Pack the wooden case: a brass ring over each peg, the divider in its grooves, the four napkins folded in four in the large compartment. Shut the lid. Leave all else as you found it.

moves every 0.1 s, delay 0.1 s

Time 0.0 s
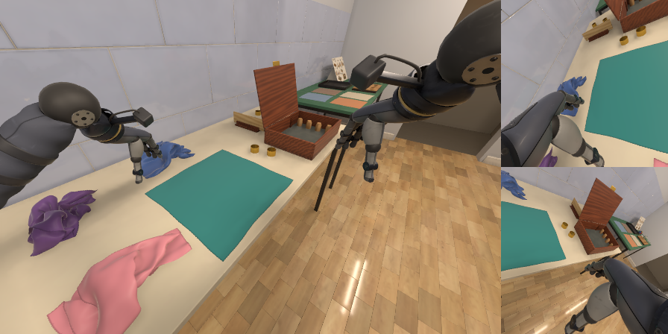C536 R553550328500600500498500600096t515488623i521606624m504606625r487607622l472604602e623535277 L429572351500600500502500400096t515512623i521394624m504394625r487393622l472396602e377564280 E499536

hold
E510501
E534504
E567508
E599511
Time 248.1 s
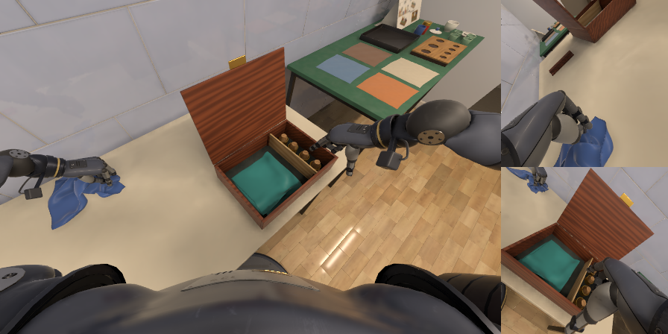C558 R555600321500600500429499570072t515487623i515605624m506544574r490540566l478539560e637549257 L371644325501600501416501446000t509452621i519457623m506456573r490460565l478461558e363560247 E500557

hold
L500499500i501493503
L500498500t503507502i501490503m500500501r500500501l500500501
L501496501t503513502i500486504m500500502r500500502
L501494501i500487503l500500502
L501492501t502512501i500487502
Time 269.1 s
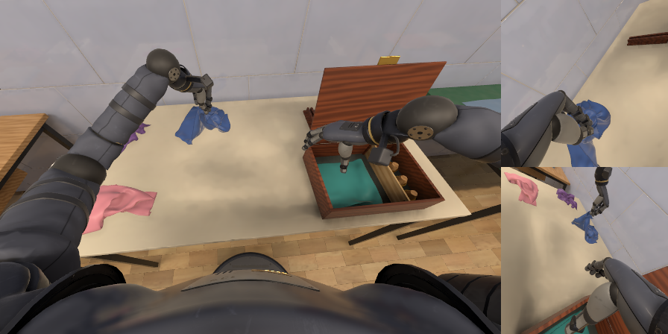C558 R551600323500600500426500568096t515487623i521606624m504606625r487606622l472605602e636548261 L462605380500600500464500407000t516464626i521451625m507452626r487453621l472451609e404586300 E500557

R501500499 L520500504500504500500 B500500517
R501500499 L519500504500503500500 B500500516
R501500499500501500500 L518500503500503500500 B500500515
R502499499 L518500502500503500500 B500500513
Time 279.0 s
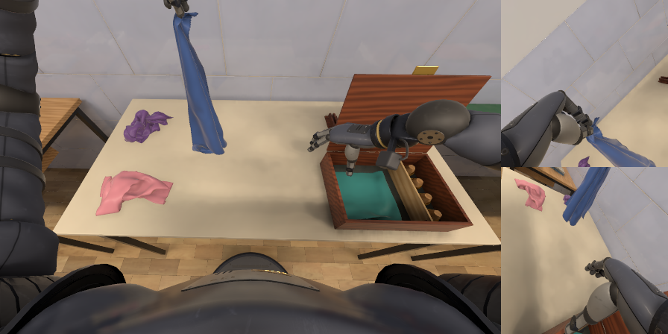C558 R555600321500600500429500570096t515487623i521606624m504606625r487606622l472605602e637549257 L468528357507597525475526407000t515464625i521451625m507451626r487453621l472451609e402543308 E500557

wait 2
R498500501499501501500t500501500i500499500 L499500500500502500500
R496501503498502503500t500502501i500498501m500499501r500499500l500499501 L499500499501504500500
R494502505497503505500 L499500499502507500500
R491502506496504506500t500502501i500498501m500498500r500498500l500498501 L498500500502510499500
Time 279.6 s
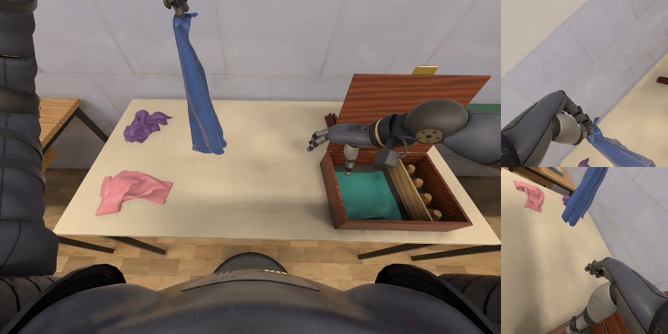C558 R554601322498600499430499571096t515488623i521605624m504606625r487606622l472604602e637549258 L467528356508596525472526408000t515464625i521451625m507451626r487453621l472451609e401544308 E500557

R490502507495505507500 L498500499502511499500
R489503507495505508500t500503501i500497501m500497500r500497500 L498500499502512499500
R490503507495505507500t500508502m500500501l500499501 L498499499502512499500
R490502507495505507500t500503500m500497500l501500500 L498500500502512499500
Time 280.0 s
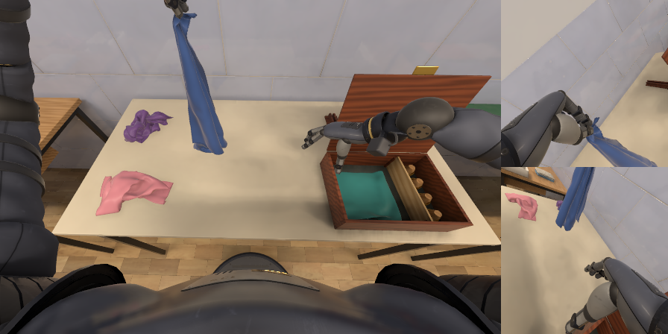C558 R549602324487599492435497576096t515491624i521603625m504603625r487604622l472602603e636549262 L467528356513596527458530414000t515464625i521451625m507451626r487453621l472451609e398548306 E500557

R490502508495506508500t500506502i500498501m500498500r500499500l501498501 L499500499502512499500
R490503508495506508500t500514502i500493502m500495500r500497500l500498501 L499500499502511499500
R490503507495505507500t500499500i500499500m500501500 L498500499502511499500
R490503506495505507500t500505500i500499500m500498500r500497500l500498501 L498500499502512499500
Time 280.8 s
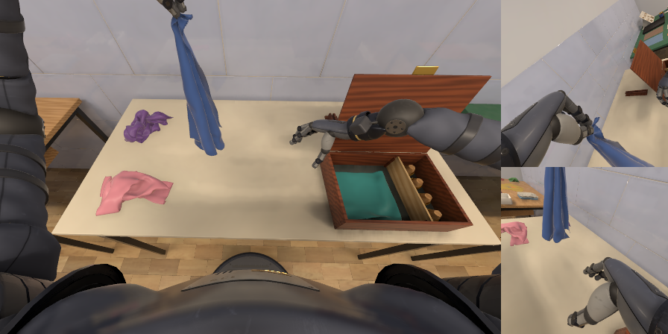C558 R539604330463591480449497586084t515498625i521598626m504598625r487598622l472599605e633552270 L466528356525593526431536437000t516463625i521450625m507451626r487453621l472451609e396555304 E500557

R490503507495506507500t500501500i500496500 L499500499502512499500
R489503507495506508500t500507501i500498501m500498500r500497500l500499501 L499500499502512499500
R490503508496506508500t500501500i500498500 L498500500502511499500
R490503508497505508500t500507501i500497500r500498500l500498501 L498500500502511500500
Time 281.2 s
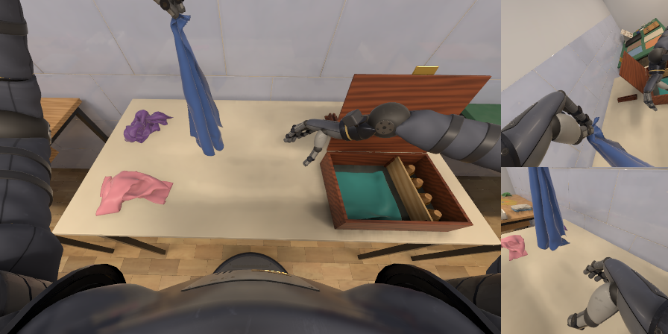C558 R534605334449583477457499590079t515501625i521596626m504595625r487595622l472596607e631554274 L466528355531592524421539453000t517463625i521450625m507452626r487453621l472451609e396557304 E500557

R490502509497505508500t501517500i500491501m500496500 L498500499502512500500
R490502510498506508500t500500499i500497500m500497500r500498500 L499500499502512499500
R490503509498507508500t500502500i500499500e496502507 L499500500502512499500
R490503509498507508500t500504500i500497500m500496500l500499500 L498500500502512499500
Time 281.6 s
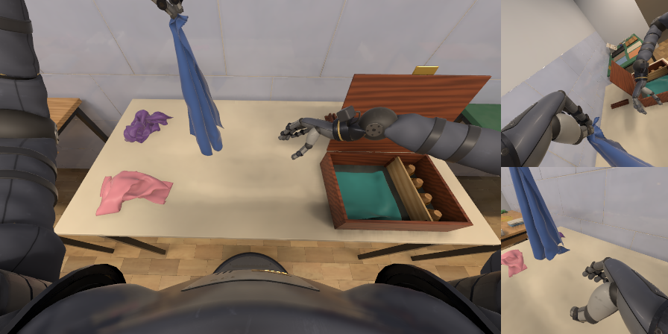C558 R529606337439576478464498593064t516511625i521590627m504592625r487593622l472594607e629556276 L465528355535591521415541467000t517463625i521450625m507452626r487453621l472451609e398558305 E500557

R490502510499506508500t500505500i500497500m500497500 L499500500502511499500
R490503509499506509500t500495499i500500499m500499500r500498500l500498501 L499500499502511500500
R490503509498506509500i500501499 L499500499502511500500
R490503509498506508500t500494500i500500499m500499500r500497500l500498501 L499499499502512499500
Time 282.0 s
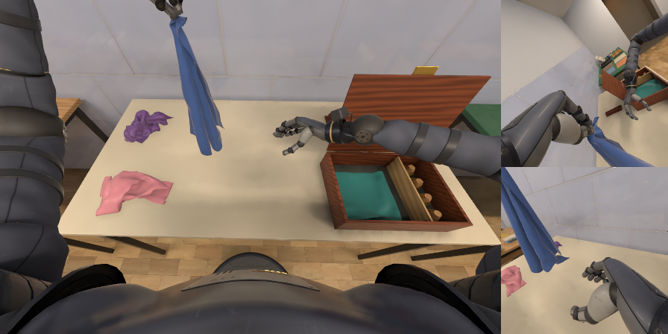C558 R524607342427566483475497597065t515509625i521589626m504589625r487591622l472593608e627559280 L465528355540590517411542486000t517463625i521450625m506452626r487453621l472451609e401559307 E500557

R490503510499506508500m500499500 L498499500502512499500
R490503510499507508500t500501500m500500499r500498500l501498501 L498500500502512499500
R490503510498507508500t500507500i500498501m500499500 L499501500502512500500
R490503509498506509500t500502500i500498500m500498500r500498500l500498500 L499500500502511500500
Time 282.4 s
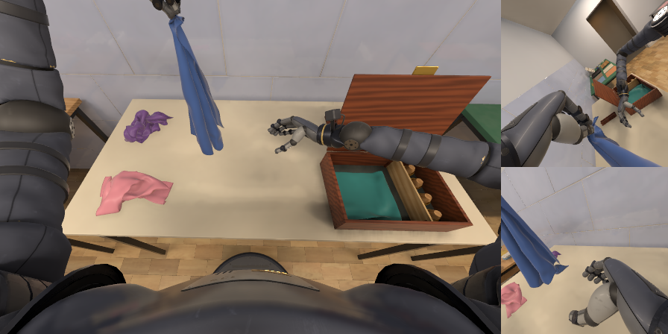C558 R519608346419557488483497598068t515505625i521588625m504588625r488589622l472591609e625564282 L464528355544589512410544501000t518463625i521450625m506453626r487453621l472451609e404558309 E500557

R490503509498506509500t500505500i500495500l500499500 L499499500502511499500
R490503510498507508500t500511500i500492500m500496500r500497500l500498500 L499500499502511499500
R490503509499507508500t500503500i500499500m500499500r500498500l500499500 L499500499502511500500
R491503509499506508500t500497500m500499500l500499500 L499500500502511500500e504491502
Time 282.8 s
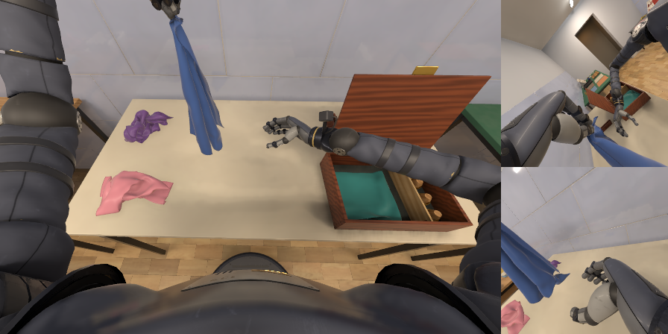C558 R514609351411546494493498600056t515513625i521583625m504586625r488586622l473588609e622576281 L464528354547588507412545518000t518463625i521450625m506453626r487453621l472451609e408556311 E500557

R493502507499505506500 L499500500501509500500
R495501504499503504500m500499500 L499499500501505500500e499494499
hold
R499500500 L499499499500501500500
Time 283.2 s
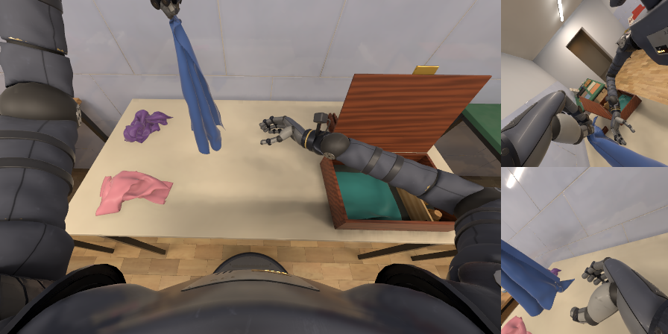C558 R511610354407537500500500600059t515510625i521584625m504585625r488585622l473587609e618586280 L464528354547588503416544531000t518463625i521450625m506453626r487453621l472451609e409552312 E500557

hold
L501500500
hold
hold
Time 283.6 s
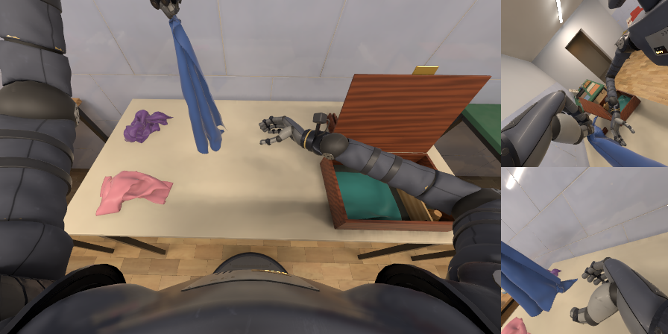C558 R511610354407537500500500600059t515510625i521584625m504584625r488585622l473587609e617587280 L463528354547588503416544531000t518463625i521450625m506453626r487453621l472451609e409552312 E500557

hold
hold
hold
hold
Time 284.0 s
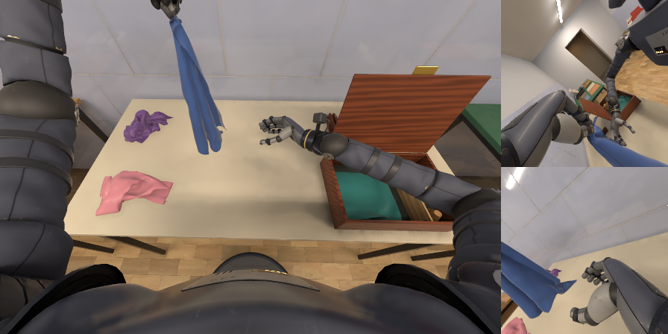C558 R511610354407537500500500600059t515510625i521584625m504584625r488585622l473587609e618587280 L464528354547588503416544531000t518463625i521450625m506453626r487453621l472451609e409552312 E500557

hold
hold
hold
hold
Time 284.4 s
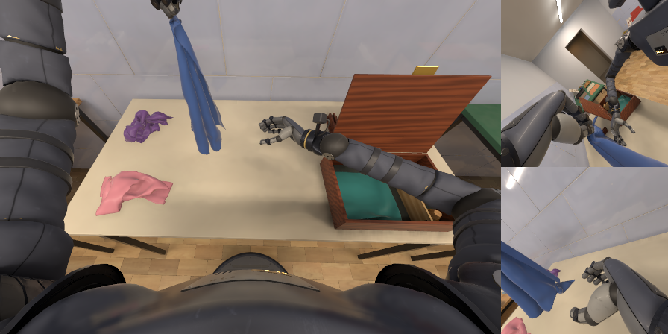C558 R511610354407537500500500600059t515510625i521584625m504584625r488585622l473587609e617587280 L464528354547588503416544531000t518463625i521450625m506453626r487453621l472451609e409552312 E500557

hold
hold
hold
hold
R495499500500502500500r500499500l500499500
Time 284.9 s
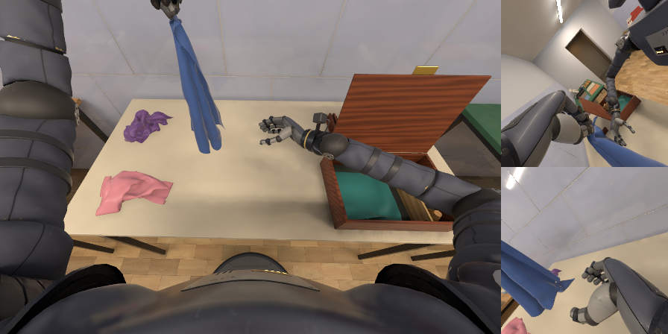C558 R511610354407537500500500600059t515510625i521584625m504584625r488585622l473587609e617587280 L464528354547588503416544531000t518463625i521450625m506453626r487453621l472451609e409552312 E500557

R490499501500505500500r500497500l500498500
R484498502500509501500t500506500i500497500m500498500
R480497504500512501500t500503500m500497500r500497500l500497500
R477497505501514501500t500507500i500496500l500498500
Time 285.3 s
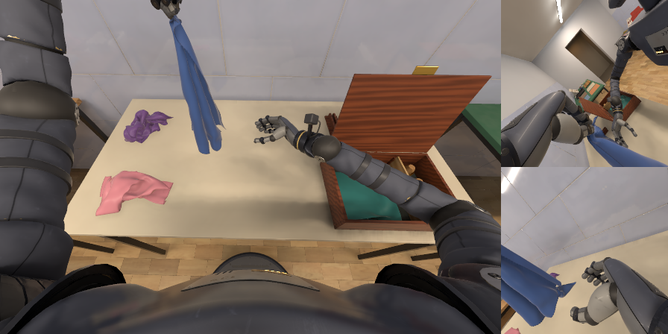C558 R504609356408537511512500599054t515513625i521582625m504583625r488582622l473584609e608601276 L464528354547588503416544531000t518463625i521450625m506453626r487453621l472451609e409552312 E500557

R476497505501514501500t501516497i500491499m500495499r500497500l500497500
R476497505500514501500t500503500i500498500m500499500e454535494
R475497505500514501500t500509499i500494500m500495500r500497500l500498500e452529496
R476498505501513501500t499493501i500502501m500498501e452525495
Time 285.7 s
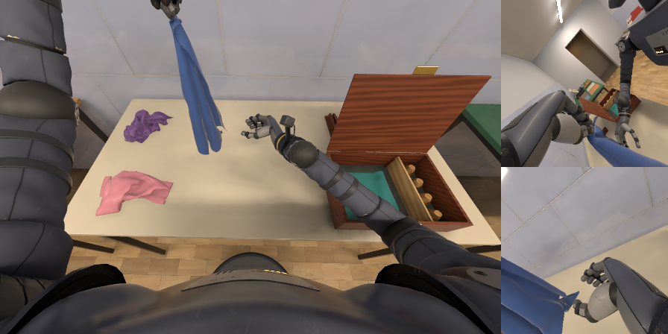C558 R495608358411536528530500595041t516522624i521577625m504580625r488580622l473581609e594614274 L464528354547588503416544531000t518463625i521450625m506453626r487453621l472451609e409552312 E500557

R477499505501512501500l500499500e455519496
R479500506500509501500e463512498
R482502506500505501500e471507500
R485503506500502500500 L500500500
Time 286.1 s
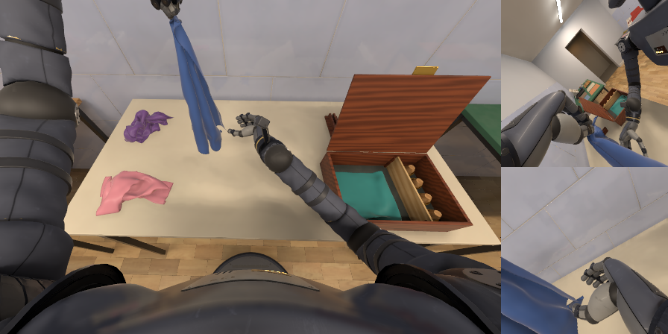C558 R485608362416534542545500589046t515517624i521578626m504577626r488578622l473580609e572623273 L464528354547588503416544531000t518463625i521450625m506453626r487453621l472451609e409552312 E500557

R486505506500501500500
R486505507
R486505507
R487505506
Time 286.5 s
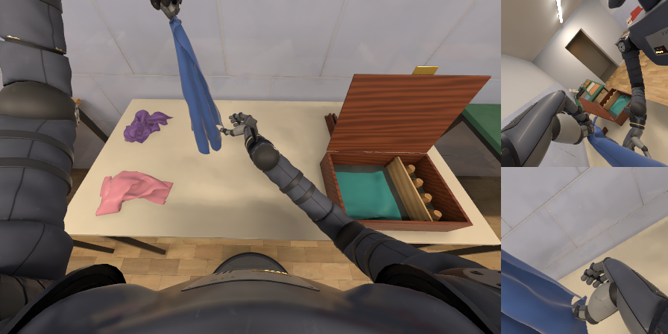C558 R480609364416534543546500589046t515516624i521578626m504577626r488578622l472580609e567624273 L463528354547588503416544531000t518463625i521450625m506453625r487453621l472451609e409552312 E500557

R488505506
R491504505
R494502503
hold
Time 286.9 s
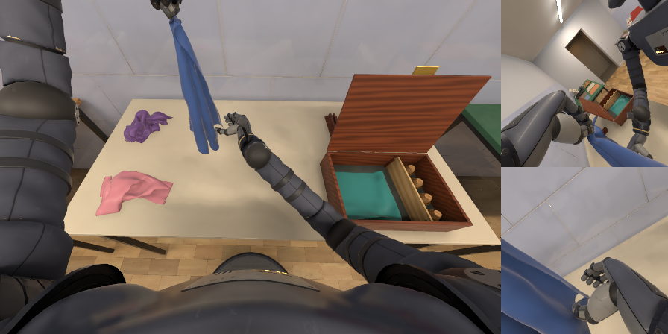C558 R475612367416534543546500589046t515516624i521578626m504577626r488578622l472580609e561623275 L463528354547588503416544531000t518463625i521450625m506453625r487453621l472451609e409552312 E500557

hold
hold
hold
hold
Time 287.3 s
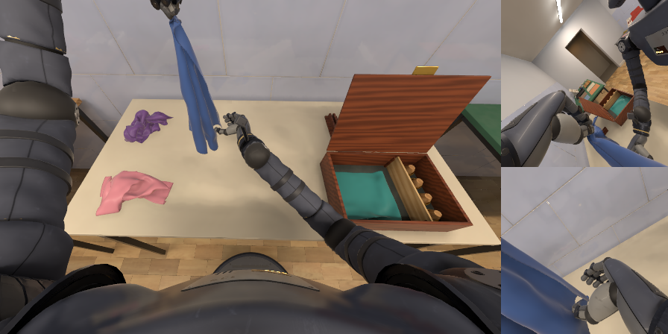C558 R475612367416534543546500589046t515516624i521578626m504577626r488578622l472580609e561623275 L463528354547588503416544531000t518463625i521450625m506453625r487453621l472451609e409552312 E500557

hold
hold
hold
hold
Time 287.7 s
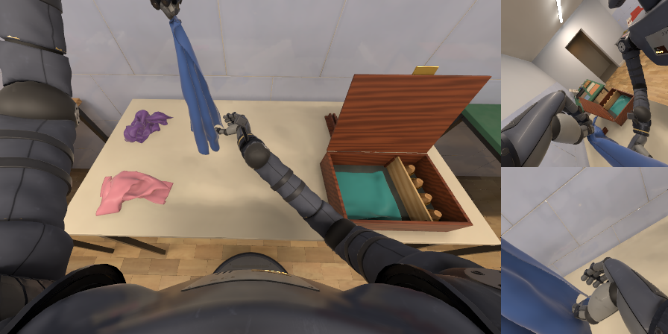C558 R475612367416534543546500589046t515516624i521578626m504577626r488578622l472580609e561623275 L463528354547588503416544531000t518463625i521450625m506453625r487453621l472451609e409552312 E500557

hold
hold
hold
hold
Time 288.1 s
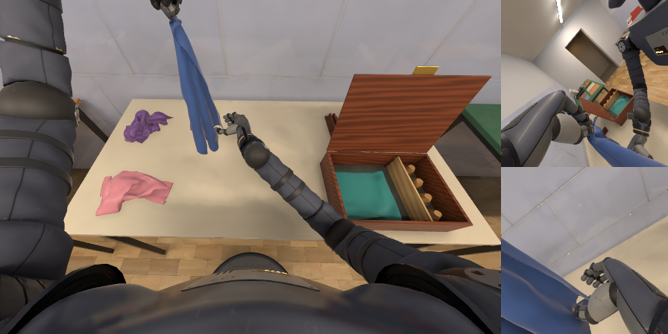C558 R475612367416534543546500589046t515516624i521578626m504577626r488578622l472580609e561623275 L463528354547588503416544531000t518463625i521450625m506453625r487453621l472451609e409552312 E500557

hold
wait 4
Rt500504500i500495500m500495500r500495500l500496500
Rt500505500i500494500m500494500l500495500
Rt500505500i500494500m500494500r500494500l500495500
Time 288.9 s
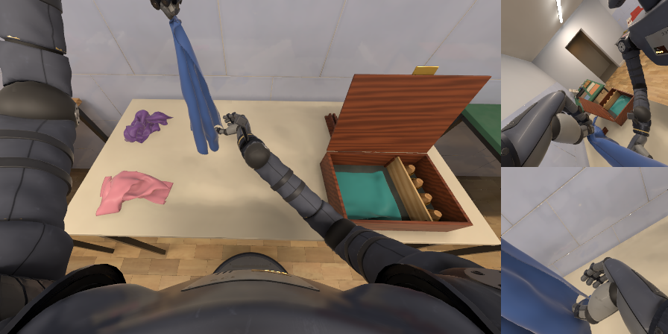C558 R475612367416534543546500589041t515518624i521575626m504575626r488576622l472578609e561623275 L463528354547588503416544531000t518463625i521450625m506453625r487453621l472451609e409552312 E500557

Rt500504500i500493500m500494500r500494500l500495500
Rt500504500i500493500m500494500r500494500l500495500
Rt500504500i500493500m500494500r500494500l500495500
Rt500504500i500493500m500494500r500494500l500495500
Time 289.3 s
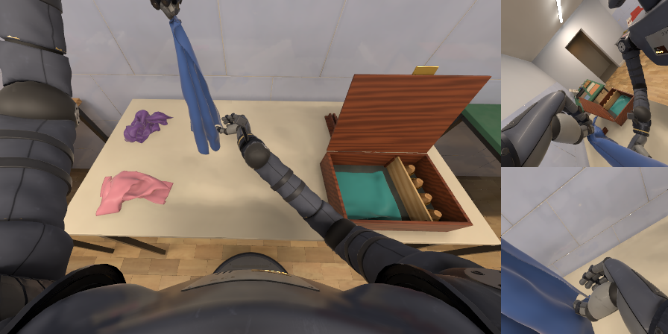C558 R475612367416534543546500589026t515524624i521565626m504566626r488567622l472571609e561623275 L463528354547588503416544531000t518463625i521450625m506453625r487453621l472451609e409552312 E500557

Rt500505500i500493500m500494500r500494500l500495500
Rt500505500i500493500m500494500r500494500l500495500
Rt500505500i500493499m500494499r500494500l500495500
Rt500505500i500493499m500494499r500494500l500495500
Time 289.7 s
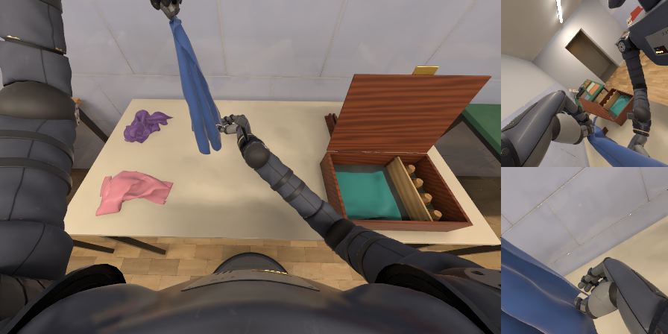C558 R475612367416534543546500589013t515530625i521557626m504558626r488560622l472564609e561623275 L463528354547588503416544531000t518463625i521450625m506453625r487453621l472451609e409552312 E500557

Rt500505500i500494500m500494500r500494500l500495500
Rt500505500i500495500m500495500r500494499l500495500
Rt500505500i500494499m500495500r500494499l500495500
Rt500505500m500495500r500494500l501495500
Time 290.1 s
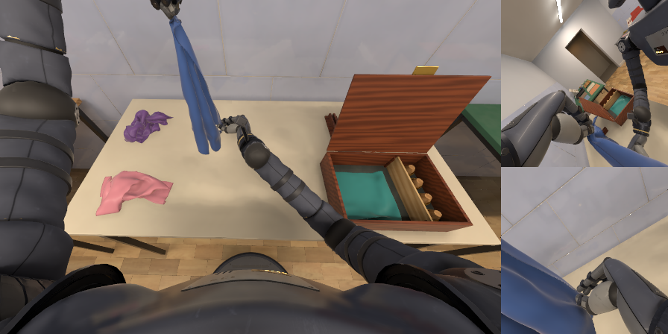C558 R475612367416534543546500589000t515536625i521550626m504552625r488552621l472558609e561623275 L463528354547588503416544531000t518463625i521450625m506453625r487453621l472451609e409552312 E500557

Rt500506500m500495500l501495500
Rt500507500i500497499r500497500l500495500
Rt500508499l500495500
Rt501510497i500494498m500497499l500496500
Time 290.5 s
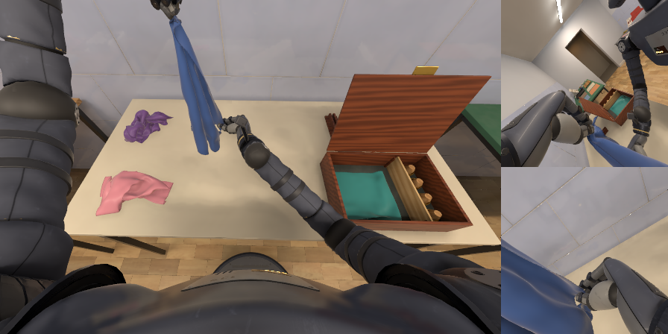C558 R475612367416534543546500589000t515538626i521551626m504548626r488547622l472552609e561623275 L463528354547588503416544531000t518463625i521450625m506453625r487453621l472451609e409552312 E500557

Rt502520492i499488495m500494497
Rt503530486i498483492m501491495
Rt503532485i497482492
Rt503530486
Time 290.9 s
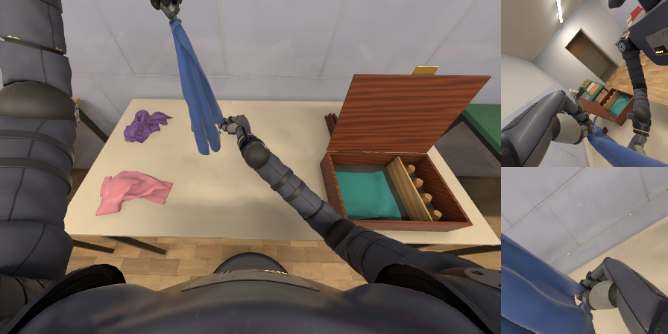C558 R475612367416534543546500589000t515541625i521550626m505546625r488547622l472549609e561623275 L463528354547588503416544531000t518463625i521450625m506453625r487453621l472451609e409552312 E500557

hold
hold
hold
hold
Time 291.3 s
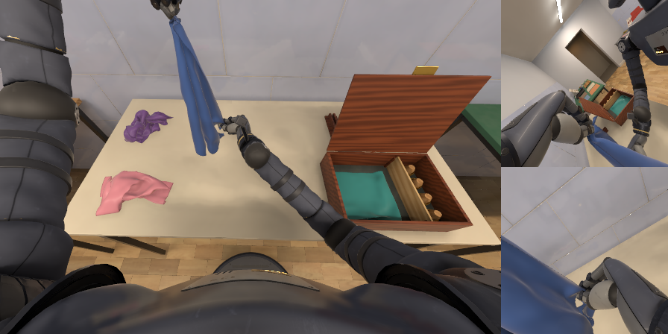C558 R475612367416534543546500589000t515541625i522550625m506546625r488547622l472549609e561623275 L463528354547588503416544531000t518463625i521450625m506453625r487453621l472451609e409552312 E500557

hold
hold
R503497500500499499500 L498501501500497500500
R507494501499498497500 L496502503500494500500
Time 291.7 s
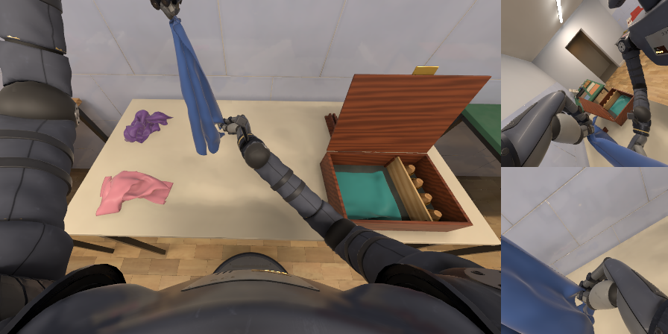C558 R475612367416534543545500589000t515541625i522550625m506546625r488547622l472549609e561623275 L463528354547588503416544531000t518463625i521450625m506453625r487453621l472451609e409552312 E500557

R513490503498497495500e519490516 L493503506499491501500
R518486504497496494500e525485520 L491505508498488502500
R521485504497496493500e526483520 L490506509498486502500
R521484504497495492500 L490506509498486502500
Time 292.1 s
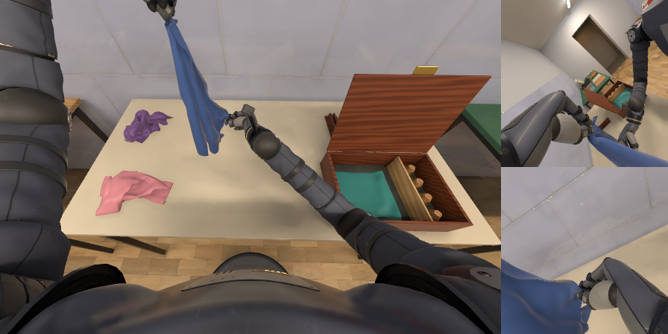C558 R482606368418543537541499591000t515541625i522550625m506546625r488547622l472549609e571617283 L459530358544589509411543514000t518463625i521450625m506453626r487453621l472451609e404554309 E500557

R520484504497495492500 L490505509498485502500i498519491
R520483504497495493500 L490505509498485502500
R520484503497495493500 L489506509498485502500
R520484504497495492500 L489506510498485502500e486500491
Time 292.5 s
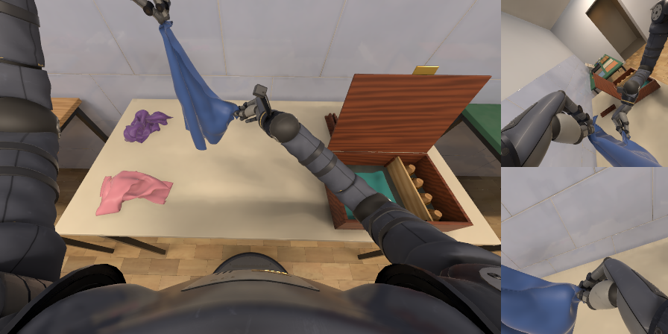C558 R491599370421554529533499594000t515542625i522550626m506546625r488547622l472549609e581609290 L454533362539591516409540491000t518463625i522450626m506453626r487453621l472451609e398556306 E500557

R519483505498495492500 L490505510498486501500
R518483505498496492500 L490505509498486501500
R515483506499497492500 L491507509498485500500
R512482507500497492500 L492507510498485499500
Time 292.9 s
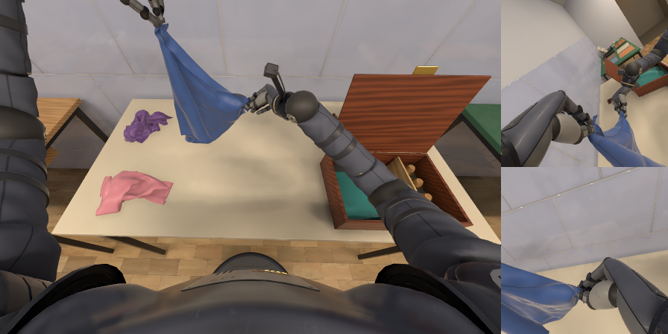C558 R499593372427564522528498596000t515542624i522550626m506546625r488547622l472549609e587600296 L450536367533592521413538470000t518463625i522450626m506453626r487453621l472451609e393557302 E500557

R510481508501498491500e506477515 L493507511497486498500
R508481508502499491500 L494506511497486497500
R507481508502499491500 L494507510498486497500
R506481508502499491500 L493507510498486497500
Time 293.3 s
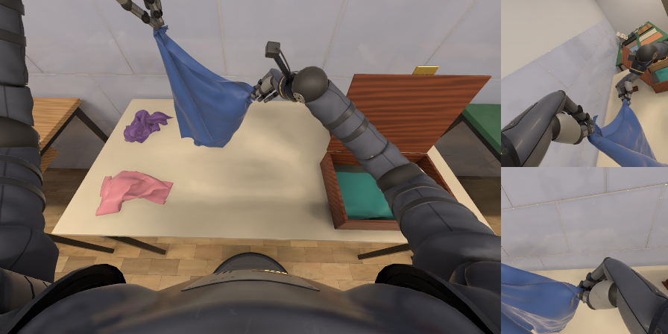C558 R503586375434572522525493597000t515542624i522550626m506546625r488547622l472549609e589593301 L447538371532592523421540452000t518463625i522450626m506453626r487453621l472451609e391559300 E500557

R505480508503499491500 L493507510498485497500
R504480509503499491500 L494507511497485497500
R504480509502499491500 L494507511497486497500
R505481509502499491500 L494507511498486497500
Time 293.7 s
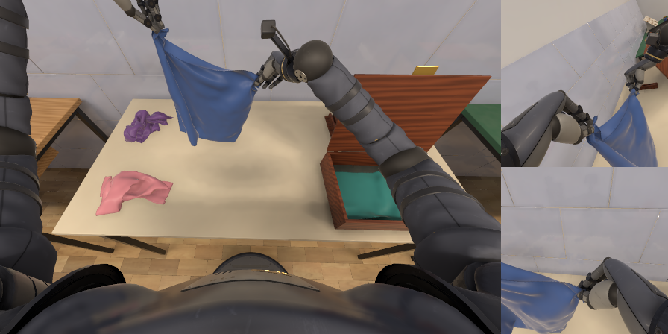C558 R506577379444579524522486597000t515543624i522550626m506546625r488547622l472549609e588585306 L444542376531591526436541435000t518463625i522450626m506453626r487453621l472451609e389561297 E500557

R506481508503499491500 L494507510498485497500
R506481508503499491500 L494507510497485498500
R505480508503499491500 L494507510497486498500
R505481508503499491500 L494507511498486497500
